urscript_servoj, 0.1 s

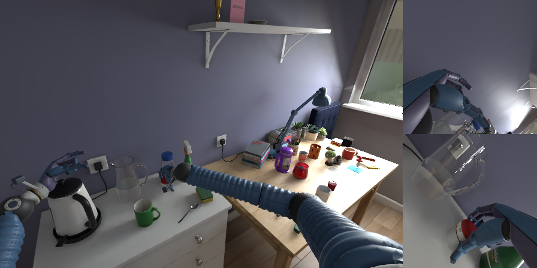R joints 42 46 -51 94 21 -46 39, 861 -333 121, 35 -6 -93, 92 17 34, 68, tips 15 -3 143, 24 81 142, 6 80 142, -9 33 61. L joints 34 11 -17 87 91 -35 31, 856 1 388, 1 -99 16, -99 -3 -10, 54, tips 15 7 141, 15 -90 142, 6 -34 80, -9 -32 71. Torso joints 468. Camera 76 -52 799, 77 -48 -43, -53 -85 0
servoj([0.7410, 0.8092, -0.8944, 1.6326, 0.3692, -0.7997, 0.6870]) # right
rq_move(105) # right
set_thumb([0.015, -0.003, 0.143]) # right
set_index([0.024, 0.081, 0.142]) # right
set_middle([0.006, 0.080, 0.142]) # right
set_ring([-0.009, 0.033, 0.061]) # right
servoj([0.5898, 0.1857, -0.2981, 1.5215, 1.5890, -0.6106, 0.5423]) # left
rq_move(136) # left
set_thumb([0.015, 0.007, 0.141]) # left
set_index([0.015, -0.090, 0.142]) # left
set_middle([0.006, -0.034, 0.080]) # left
set_ring([-0.009, -0.032, 0.071]) # left
set_torso([0.468])

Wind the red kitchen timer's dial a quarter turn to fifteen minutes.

servoj([0.7013, 0.8484, -0.8838, 1.6848, 0.3528, -0.7987, 0.7142]) # right
rq_move(138) # right
set_thumb([0.014, 0.006, 0.145]) # right
set_index([0.023, 0.075, 0.141]) # right
set_middle([0.006, 0.074, 0.141]) # right
set_ring([-0.009, 0.034, 0.058]) # right
servoj([0.5901, 0.1851, -0.2976, 1.5195, 1.5904, -0.6110, 0.5407]) # left
set_middle([0.007, -0.034, 0.080]) # left
set_ring([-0.009, -0.032, 0.070]) # left
